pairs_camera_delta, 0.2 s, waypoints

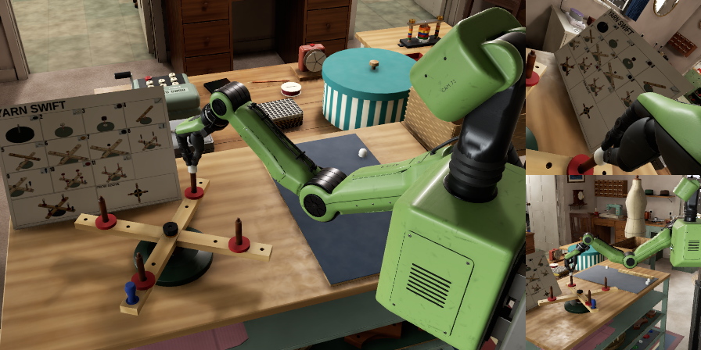R -170 -37 1342, -3 78 62, -83 -37 42, 0, tips 15 40 124, 24 50 126, 6 46 123, -10 42 58. Base. Camera 947, 1 -80 -60

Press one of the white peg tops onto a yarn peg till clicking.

position x=+2 y=+24 z=+18 rotation rx=-1.1 ry=+0.8 rz=-1.5 thumb thumb_x=+1 thumb_y=+8 thumb_z=-2 index index_x=-1 index_y=-4 index_z=-1 middle middle_x=+0 middle_y=+0 middle_z=+1 ring ring_x=+0 ring_y=+0 ring_z=+0 | base forward=+0 left=+0 turn_left=+0.0
